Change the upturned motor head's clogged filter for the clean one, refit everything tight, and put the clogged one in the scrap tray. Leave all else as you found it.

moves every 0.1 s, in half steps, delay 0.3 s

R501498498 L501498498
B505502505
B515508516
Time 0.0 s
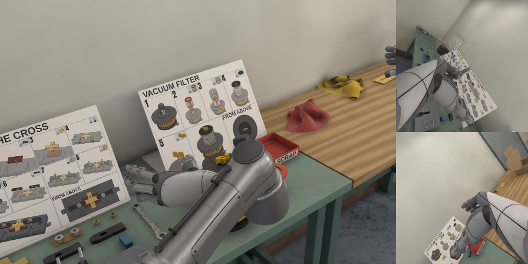C528 R611596510408515536536497593103t509490633i525612635m507613635r489613631e723620492 L474615435460519590591498541104t509510633i525388635m507387635r489387631e469622333

B526515528
B530517532
B525514525
B512507512
hold
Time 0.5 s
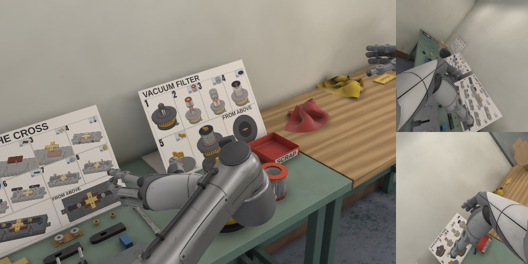C528 R592596514406515530530497595103t509490633i525612635m507613635r489613631e705620504 L460615430454519587588498547104t509510633i525388635m507387635r489387631e463622328

hold
hold
hold
hold
hold
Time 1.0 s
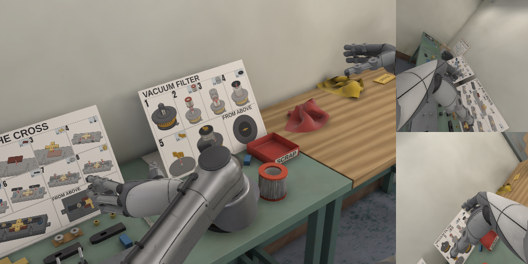C528 R588596514405515528528497596103t509490633i525612635m507613635r489613631e699619507 L458614427452518586587499549104t509510633i525388635m507387635r489387631e461622326

hold
hold
hold
hold
Lt499504499i500495498m500498499
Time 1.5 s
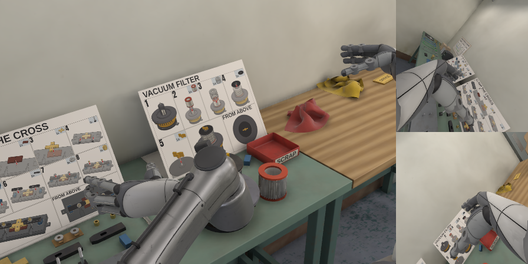C528 R586596514405515528528497596103t509490633i525612635m507613635r489613631e699619507 L457615428452519586587499549104t509510633i525388635m507387635r489387631e461622326

Lt498513494i500486493m500489494r500494497
Lt498521488i500475483m500480487r500486492
Lt498522486i500474479m500474481r500479485
Lt499516489m500484486r500480484
Lt499509493i500493491m500492492r500488489
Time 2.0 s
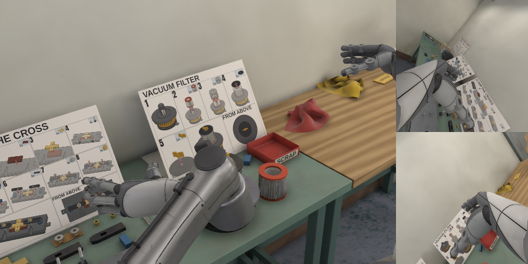C528 R586596515405515528528497596103t509490633i525612635m507613635r489613631e699619507 L456615428452519586587498549104t507523627i525374629m507376629r489380628e461622326

Lt500504496m500496495r500493493
Lm500497497r500495495
hold
Rt500496499i500506498m500502499
Rt498487494i500516492m500511494r500506497
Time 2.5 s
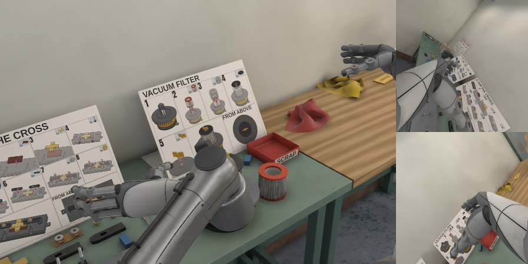C528 R586596515405515528528497596103t509490633i525612635m507613635r489613631e699620507 L456615428452519586587498549104t506539615i525358612m507358613r489359610e461622326

Rt498478488i500523485m500518489r500512493
Rt498476484i500524480m500524482r500520486
Rt499484487m500516486r500520484
Ri500508490m500510490r500518484
Rm500505494
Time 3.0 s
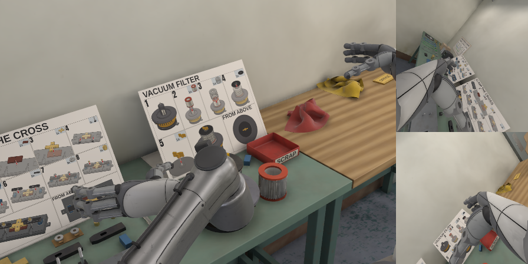C528 R586596515405515528528497596103t506465619i525638618m507635620r489630621e699620507 L456615428452519586587498549104t506539614i525358612m507357612r488357608e461622326

hold
R500500497t500502501i500498502m500498502r500497503 L501498498500502500500i500501502m500502502r500502502
R490504496504494493500t501506504i500494506m500493507r500493507 L503502505499510502500t500496502i500505505m500505505r500505505
R476508495508488488500t500507508i500491509m500490510r500490509 L505506515497518500500t501492505i500508508m500508508r500508508
R463512494510482482500t501511509i500490510m500489510r500489509 L505508525497526500500t501492508i500510509m500510509r500510509
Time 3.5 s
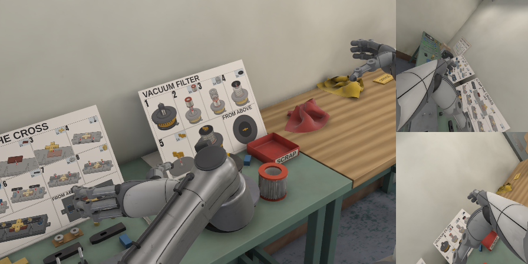C528 R586596515405515528528497596103t506463616i525642612m507642613r489643609e699620508 L456615428453519586587498548104t506539614i525358612m507358613r488357609e461622326

R454516495513478476500t501512507i500489509m500489509r500489509 L502510531496532502500t501490508i500511509m500511509r500511509
R453518493514476475500t502512505i500489508m500489508r500489508 L504512532496536502500t500492507i500503502m500502501r500506505
R454518492513476476500i500489507m500489507r500489508 L506510532496538502500t499486507i500508503m500504500r500505504
R454518492513478476500i500489507m500489506r500489507 L508510533495538503500t500502499i500503502m500502502r500501501
R451516492513478476500i500489507m500490505r500489505 L509512535493538502500t500502499r500502501
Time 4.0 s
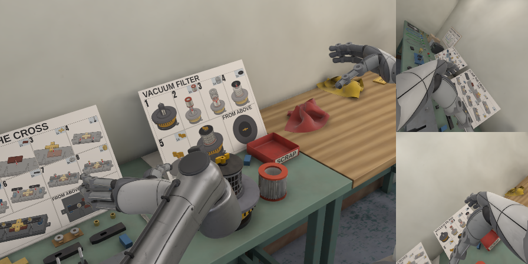C528 R575601513406530514510484598103t507478627i525626626m507625628r489626624e694622511 L458618436475521594597501526104t507526625i525371624m507371624r489371621e467617316

R448518492514476475500t500503501i500489505m500490503r500489503 L507512535494538500500t500503498m500502504
R450518493514476475500t501505503i500489502m500489501r500490501 L504512535494536500500t499499501i500501501m500502501
R450516493513476476500t501507504i500489501m500489500r500490500 L504512535496536502500t499483506i500510504m500507501
R450516491513478476500t501508503i500492499m500489500r500490500 L505510536496538502500t500500499i500500501m500501500
R450518491513478476500t501510502i500492499m500490500r500490500 L505512536496538502500t500500498i500501502m500502503r500504503
